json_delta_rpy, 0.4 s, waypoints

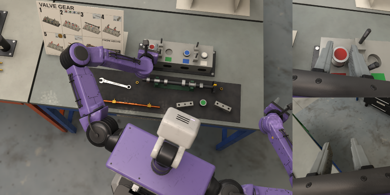R 594 -384 115, 79 -21 -57, -26 -97 0, 39. L 586 295 123, 82 20 -54, 23 -97 -1, 34. Base. Camera -54 6 1448, 28 14 -95, 45 -89 0

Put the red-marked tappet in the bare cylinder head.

{"right": {"position": {"x": -0.2, "y": -0.2, "z": 0.1}}, "left": {"position": {"x": 0.3, "y": 1.0, "z": -6.3}, "rotation": {"roll": -0.7, "pitch": 0.2, "yaw": 0.0}, "grip": 0.26}}
